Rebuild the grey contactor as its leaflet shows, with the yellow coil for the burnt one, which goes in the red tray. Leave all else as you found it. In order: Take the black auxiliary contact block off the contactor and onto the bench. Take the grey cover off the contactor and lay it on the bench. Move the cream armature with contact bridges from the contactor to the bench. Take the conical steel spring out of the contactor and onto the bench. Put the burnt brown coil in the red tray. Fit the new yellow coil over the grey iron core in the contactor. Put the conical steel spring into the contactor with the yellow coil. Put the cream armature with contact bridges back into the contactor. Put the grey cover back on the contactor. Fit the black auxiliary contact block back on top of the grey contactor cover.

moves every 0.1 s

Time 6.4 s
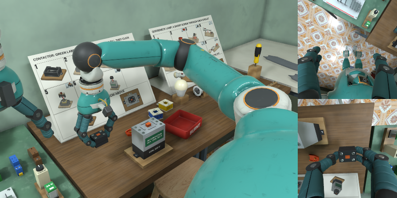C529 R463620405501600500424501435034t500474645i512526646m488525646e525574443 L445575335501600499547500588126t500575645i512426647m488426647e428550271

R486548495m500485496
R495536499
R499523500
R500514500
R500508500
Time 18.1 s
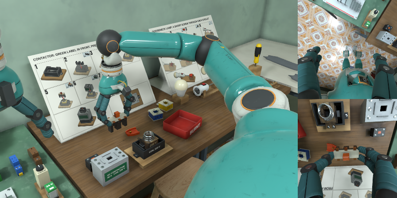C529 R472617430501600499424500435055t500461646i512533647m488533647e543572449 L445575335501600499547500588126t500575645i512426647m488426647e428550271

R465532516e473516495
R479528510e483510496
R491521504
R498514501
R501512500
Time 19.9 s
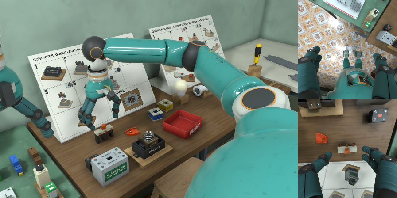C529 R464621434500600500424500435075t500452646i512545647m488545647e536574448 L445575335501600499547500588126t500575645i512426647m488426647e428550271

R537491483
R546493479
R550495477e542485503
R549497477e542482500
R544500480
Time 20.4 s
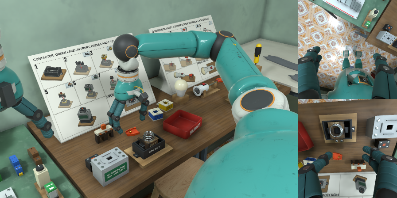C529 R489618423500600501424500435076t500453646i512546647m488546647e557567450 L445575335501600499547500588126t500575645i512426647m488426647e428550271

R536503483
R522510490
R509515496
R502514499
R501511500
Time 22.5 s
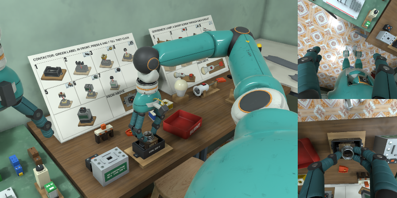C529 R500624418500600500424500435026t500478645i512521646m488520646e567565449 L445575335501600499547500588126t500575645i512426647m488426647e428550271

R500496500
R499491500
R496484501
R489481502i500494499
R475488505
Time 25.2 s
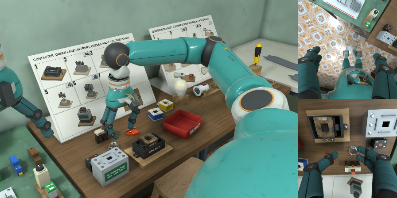C529 R483621421499600501424500434046t500468645i512532647m488531646e548572450 L445575335501600500547500588126t500575645i512426647m488426647e428550271

R551493490
R546502491m500501501
R530510494
R513516497
R504516499
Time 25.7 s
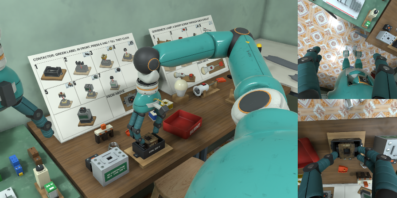C529 R500625418500600500424500434047t500468645i512532647m488532647e567566449 L445575335501600500547500588126t500575645i512426647m488426647e428550271

R501513500
R500507500
hold
hold
Rt500504500i500496500m500495500
R500500500i500495500
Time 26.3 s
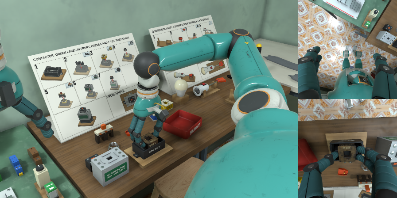C529 R500628418500600500424500435043t500469645i512530647m488529647e567567449 L445575335501600499547500588126t500575645i512426647m488426647e428550271

Rt500505500i500495500m500494500
Rt500500501i500499500m500499500
Rt500503499i500497499m500497499
R500500501t500505499i500496499m500495499
hold
R500499500t500506498i500495499m500494498
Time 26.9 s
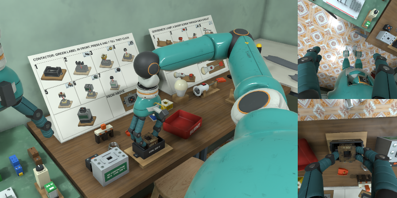C529 R500628418500600500424500435039t500471645i512527646m488528647e567567449 L445575335501600499547500588126t500575645i512426647m488426647e428550271

R500496500t500507498i500495499m500493498
R500491500t500508499i500493499m500494499
R501484501500499500500t500509498m500494499
R503478504500498500500i500492499m500493499
R512478514500496500500t500511497i500491498m500491498
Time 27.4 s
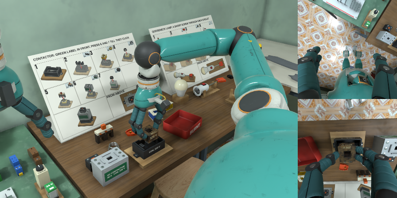C529 R501620419500600500426500433038t500472645i512527647m488527647e568565449 L445575335501600499547500588126t500575645i512426647m488426647e428550271

R523483525500494500500
R532489533500495500500t500513497i500490498m500490498
R537493538500495500500
R538496540500496499500e543479475
R538499540501496499500e536485476
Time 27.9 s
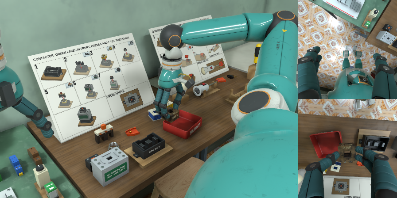C529 R519615439500600500432500426037t500472645i512527647m488526647e591552438 L445575335501600500547500588126t500575645i512426647m488426647e428550271

R536503538501495500500
R532506534501494499500
R522509523501495499500
R511511511500496500500
R504507504
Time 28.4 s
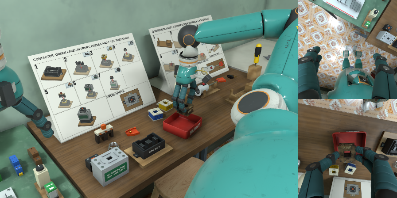C529 R531619452500600500439500421037t500472645i512527647m488526647e601547430 L445575335501600500547500588126t500575645i512426647m488426647e428550271

hold
R500500500
hold
R499501499
R498506495
R497513491500501500500
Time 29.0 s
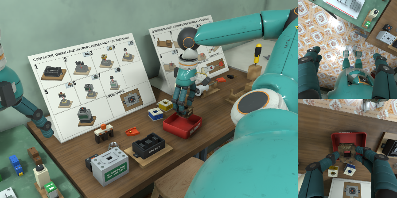C529 R531622450500600500439500421037t500472645i512527647m488526647e601547431 L445575335501600499547500588126t500575645i512426647m488426647e428550271

R497522493
R499527497
R500523500
R500516500
R501512500i500489497
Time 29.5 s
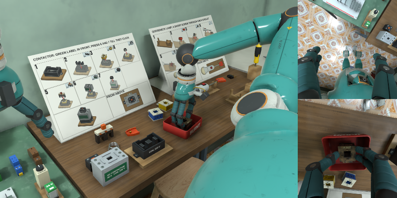C529 R530633449500600500438500421037t500472645i512527647m488526647e598549433 L445575335501600499547500588126t500575645i512426647m488426647e428550271

R500509500
R500505500
hold
hold
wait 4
R501500501
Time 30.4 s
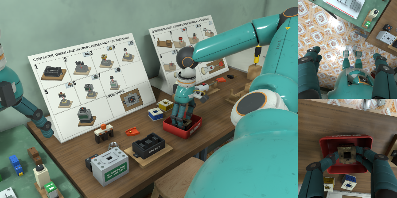C529 R530635449500600500438500421034t500474645i512525646m488525647e597549433 L445575335501600499547500588126t500575645i512426647m488426647e428550271

hold
hold
hold
R500499500t500506499i500495499m500496499
Rt500499500i500499500m500499500
R500499500t500498500i500502500m500502500
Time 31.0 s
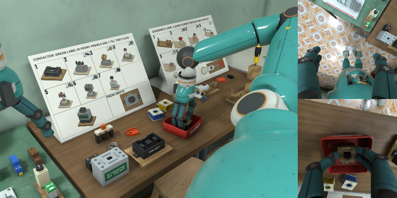C529 R530635449500600500438500421037t500472646i512526647m488526647e597549433 L445575335501600499547500588126t500575645i512426647m488426647e428550271

R500497500t500498500i500503500m500503500
R500490500t500497500i500504500m500504500
R499484500500501500500t500495500i500506500m500506500
R499482500500506500500t500495500
R499484501500512500500e504501499
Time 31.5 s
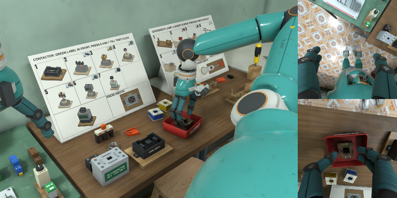C529 R530628449500600500433500426048t500466646i512532647m488532647e599548432 L445575335501600499547500588126t500575645i512426647m488426647e428550271

R498487504500518500500t500499500
R497491509500524500500
R494493517500531500500
R490492527500536500500
R487494538500538500500
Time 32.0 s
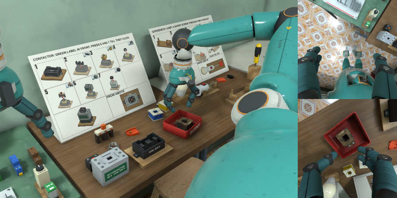C529 R527623459500600500404500472050t500466646i512533647m488533647e596549434 L445575335501600499547500588126t500575645i512426647m488426647e428550271

R484496546500539500500
R482499549500539500500
R483501548501539500500
R486503540501538500500
R490505530501536500500
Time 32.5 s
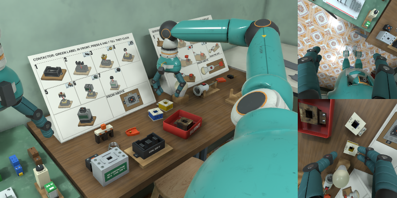C529 R518623483500600499410501545050t500466646i512533647m488533647e582559445 L445575335501600499547500588126t500575645i512426647m488426647e428550271

R494505518501529500500
R497504508501521500500
R499503503501514500500
R499502501501509500500
R500501500501505500500
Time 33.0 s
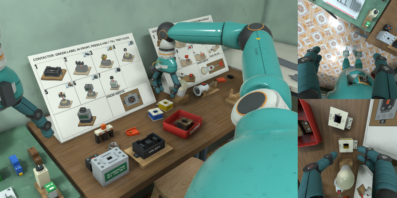C529 R516625487500600500429500571050t500466646i512533647m488533647e578562446 L445575335501600499547500588126t500575645i512426647m488426647e428550271

R500500500
R500500500500500500500
R500500500
R500501500
R499506498
R499512496
R499518496
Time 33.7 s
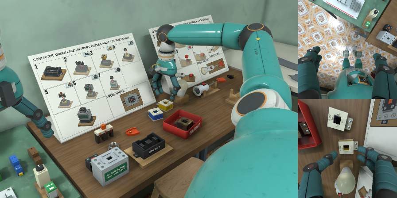C529 R516627486500600500430500571050t500466646i512533647m488533647e578562447 L445575335501600499547500588126t500575645i512426647m488426647e428550271

R499521496
R499517497
R500511499
R500505500
hold
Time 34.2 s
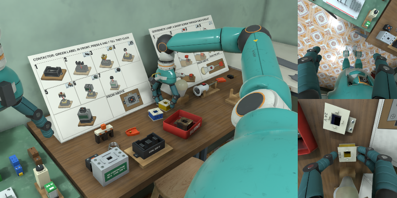C529 R516635485500600500430500571050t500466646i512533647m488533647e578564447 L445575335501600499547500588126t500575645i512426647m488426647e428550271

R500500500500501500500
hold
hold
Rt500505500i500496500m500495500
Ri500495500
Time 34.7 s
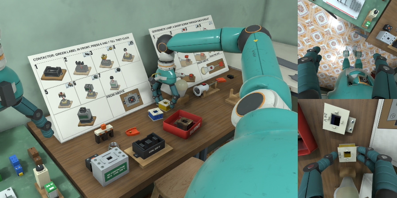C529 R516635485500600500430500572046t500468646i512532647m488531647e578564447 L445575335501600499547500588126t500575645i512426647m488426647e428550271

Rt500506500i500495500m500495500
Rt500506500i500495500m500494500
Rt500501500i500499500m500499500
Rt500506498i500496499m500496499
Rt500510497i500493498m500492498
Rt500513496i500490498m500490497
R500499500i500491498
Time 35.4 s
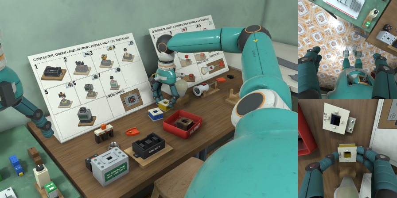C529 R516635485500600500430500572039t500472645i512528646m488528647e578564447 L445575335501600499547500588126t500575645i512426647m488426647e428550271

R500491500t500513497i500490498m500490498
R499481499
R498467493
R496458484500501500500
R492465469500502500500
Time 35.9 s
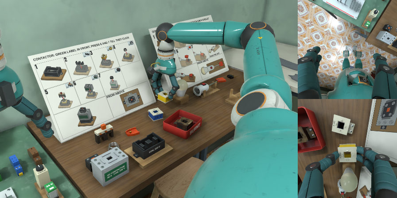C529 R515622482500600500431500572038t500472646i512528646m488527647e580561446 L445575335501600499547500588126t500575645i512426647m488426647e428550271

R488479455
R486490447499501500500
R485497444
R485499442499502501500
R484499441
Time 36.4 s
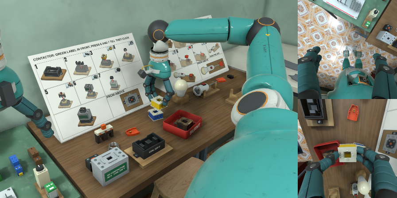C529 R508616453500600500433500574038t500472646i512528646m488527647e582558444 L445575335501600499547500588126t500575645i512426647m488426647e428550271

R484499442499501500500
R484500442499501500500
R486503444e475510508
R487507450499501500500e473507507
R491511466e478507505
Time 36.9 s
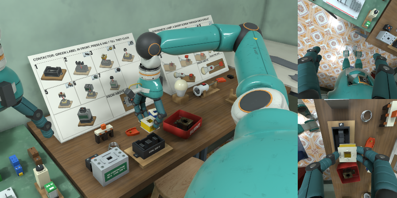C529 R501617422500600501434500575038t500472646i512528646m488527647e570563448 L445575335501600499547500588126t500575645i512426647m488426647e428550271

R496513483499501500500e490506503
R499509495e497504501
R500503499
hold
hold
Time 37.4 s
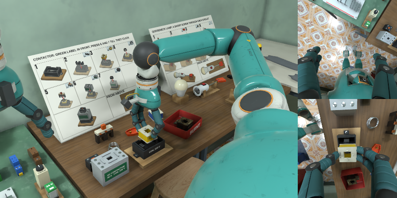C529 R499621418500600500435500576038t500472646i512528646m488527647e567564449 L445575335501600499547500588126t500575645i512426647m488426647e428550271

R501505500
R502510499
R502512499500499500500
R500511500
R500509500
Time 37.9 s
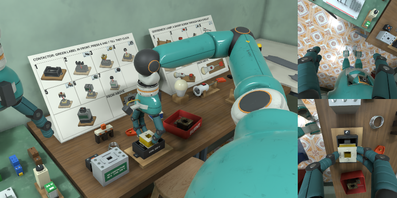C529 R500626418500600500434500575038t500472646i512528646m488527647e567566449 L445575335501600499547500588126t500575645i512426647m488426647e428550271

R500508500
R500505500
hold
hold
Rt500509497i500493498m500492498
R500499500t500503499i500498499m500497499
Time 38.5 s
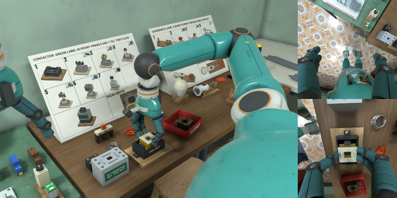C529 R500628418500600500434500575038t500472646i512528646m488527647e567566449 L445575335501600499547500588126t500575645i512426647m488426647e428550271

Rt500499500i500501500m500501500
R500497500t500498500i500502500m500502500
R500491500t500497500i500503500m500504500
R500485500500499500500t500496500i500504500m500504500
R499485501500492500500t500496500i500504500m500504500
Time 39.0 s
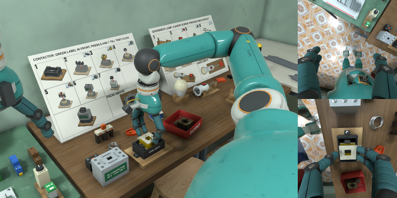C529 R500624418500600500434500575045t500468646i512531646m488531647e567565449 L445575335501600499547500588126t500575645i512426647m488426647e428550271

R497488501500485500500i500502500m500502500
R493491501500480500500
R489493502500476500500
R479496504500470500500
R469499506500465500500
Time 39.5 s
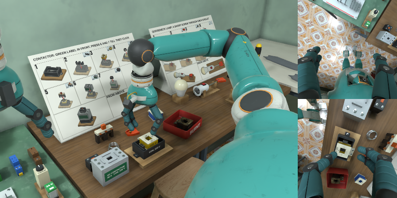C529 R494619419500600500409500541050t500466646i512533646m488533647e562567450 L445575335501600499547500588126t500575645i512426647m488426647e428550271

R462503507500463500500
R459507507501462500500
R464512507501461500500e467514498
R472515506501462500500e476509497
R481517504501464501500
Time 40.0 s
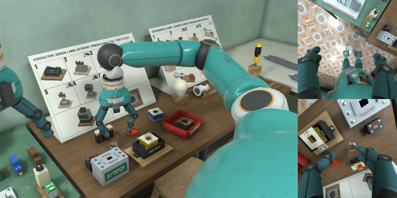C529 R475624423501600500405501470050t500466646i512533646m488533647e543575449 L445575335501600499547500588126t500575645i512426647m488426647e428550271

R488518502500468501500
R494516501500476500500
R497510501500484500500
R500505500500492501500
hold
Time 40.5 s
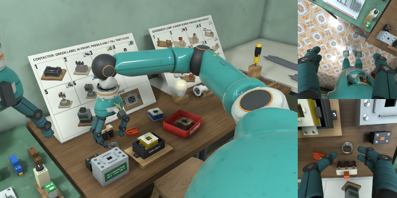C529 R471631423500600500424500435050t500466646i512533646m488533647e540579449 L445575335501600499547500588126t500575645i512426647m488426647e428550271

hold
hold
R499509500
R500517499
R500518499
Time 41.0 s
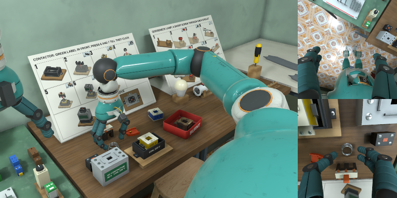C529 R471634423500600500424500435050t500466646i512533646m488533647e541580449 L445575335501600499547500588126t500575645i512426647m488426647e428550271

R500514500
R500507500
hold
hold
Rt500509500i500492500m500492500
Rt500512500i500488500m500488500
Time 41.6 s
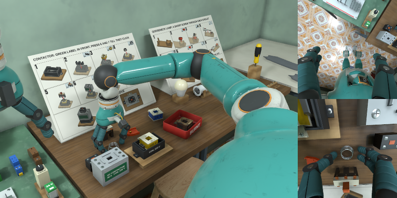C529 R471638423500600500424500435048t500467646i512532646m488532647e541582449 L445575335501600499547500588126t500575645i512426647m488426647e428550271

Rt500512500i500488500m500488500
Rt500513500i500488500m500488500
Rt500502500i500499500m500499500
Rt500504498i500497499m500498499
R500501500t500506497i500495498m500497498
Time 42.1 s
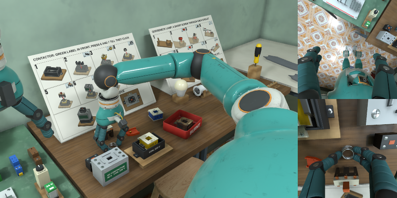C529 R471638423500600500424500435027t500478646i512522647m488521647e541582449 L445575335501600499547500588126t500575645i512426647m488426647e428550271

Ri500495498
Rt500507498i500493498m500495499
hold
R500496500
R501487500
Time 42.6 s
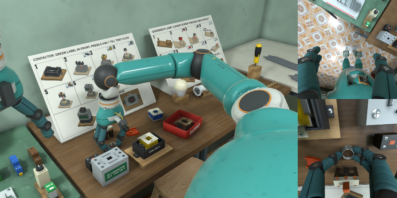C529 R471638423500600500424500435025t500479645i512522646m488520646e541582449 L445575335501600499547500588126t500575645i512426647m488426647e428550271

R507474499
R517462497
R531459494
R544465492
R548478492
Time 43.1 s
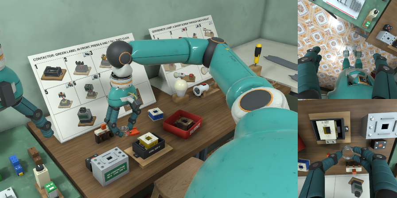C529 R484620421499600500424500435025t500479645i512522646m488520646e552572450 L445575335501600500547500588126t500575645i512426647m488426647e428550271

R546491492
R535503494
R519512497
R507513498
R502507499
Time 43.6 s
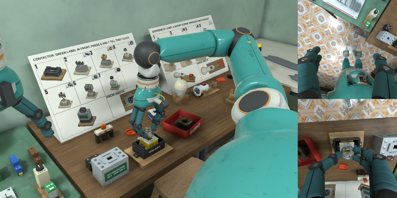C529 R500621418500600500424500435025t500479645i512522646m488520646e567566449 L445575335501600500547500588126t500575645i512426647m488426647e428550271

hold
R500500501500499500500
hold
hold
R500503501
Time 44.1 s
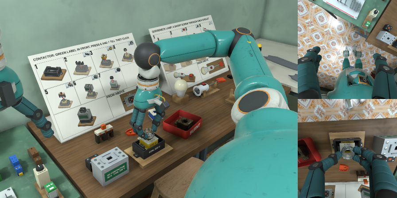C529 R500622418500600500424500435025t500479645i512522646m488520646e567566449 L445575335501600499547500588126t500575645i512426647m488426647e428550271

R500505501
R500506501
R500506500
R501504500
hold
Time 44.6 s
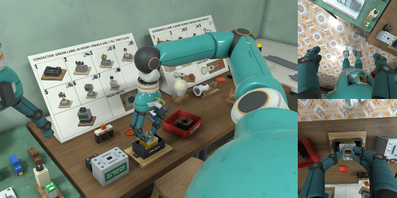C529 R500624418500600500424500435025t500479645i512522646m488520646e568567449 L445575335501600499547500588126t500575645i512426647m488426647e428550271

R500500500
hold
Rt500505499i500495499m500497499
Rt500502500i500498500m500499500
R500499500t500499500i500501500m500501500
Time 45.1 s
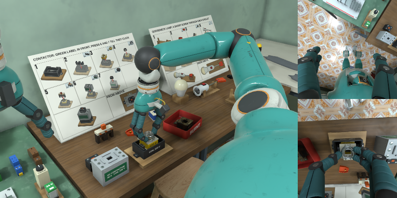C529 R500624418500600500424500435026t500478646i512522647m488520647e568567449 L445575335501600499547500588126t500575645i512426647m488426647e428550271

Rt500498500i500502500m500502500
R500498500t500497500i500504500m500504500
R500492500t500496500i500505500m500505500
R499487501t500488500i500512500m500513500
R493486503t500481500i500519500m500520500e493498500
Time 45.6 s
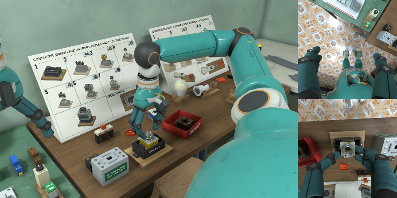C529 R500620419500600500424500435042t500470646i512530647m488528647e568566449 L445575335501600499547500588126t500575645i512426647m488426647e428550271

R485488506t500480500i500518500m500520500e485500501
R471491513
R459495519
R452499521
R450500522
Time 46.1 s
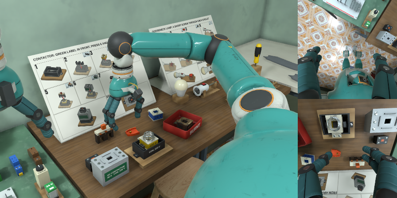C529 R479617428500600499424500435075t500453646i512545647m488545647e552571450 L445575335501600499547500588126t500575645i512426647m488426647e428550271

R452502521501500500500m500501500
R457504519i500501500
R469506514
R482507508
R493505504
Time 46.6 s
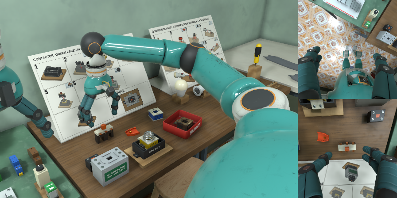C529 R462619435500600500424500435076t500453646i512546647m488546647e534576447 L445575335501600499547500588126t500575645i512426647m488426647e428550271

hold
hold
hold
R500507500
R500515500
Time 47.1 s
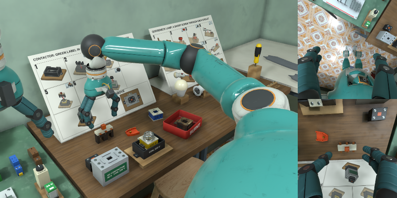C529 R462621435500600500424500435076t500453646i512546647m488546647e534577447 L445575335501600499547500588126t500575645i512426647m488426647e428550271

R501522499e502505501
R501524499
R500519500
R500512500500499500500
R500506500
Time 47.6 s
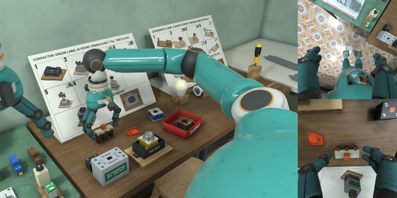C529 R462631435500600500425500434076t500453646i512546647m488546647e535580448 L445575335501600499547500588126t500575645i512426647m488426647e428550271

R500502500
hold
hold
Rt500508500i500492500m500492500
Rt500512500i500488500m500488500
Rm500488500
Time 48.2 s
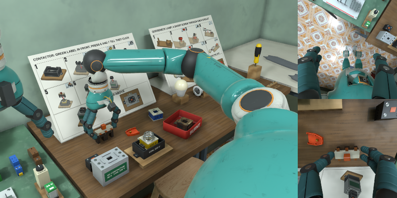C529 R462631435500600500425500434060t500461646i512538647m488538647e535581448 L445575335501600499547500588126t500575645i512426647m488426647e428550271

Rt500502500i500498500m500498500
Rt500504499i500497499m500497499
Rt500508498i500494499m500494499
Rt500510498i500493499m500493499
Rt500511498i500491499m500491499
R500496500
R501489499m500491499
R507480496
